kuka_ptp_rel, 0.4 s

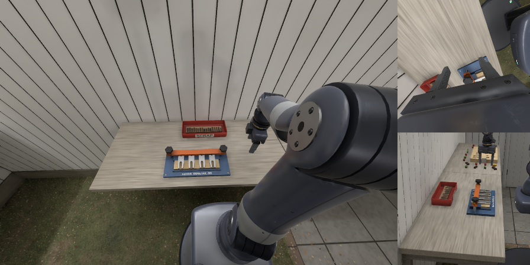R joints 18 12 103 0 65 84, 382 -107 178, 0 -1 -100, -98 21 0, 71. Torso joints 499. Base. Camera 19 150 673, 66 -2 -75, -4 -100 0

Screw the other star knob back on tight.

END
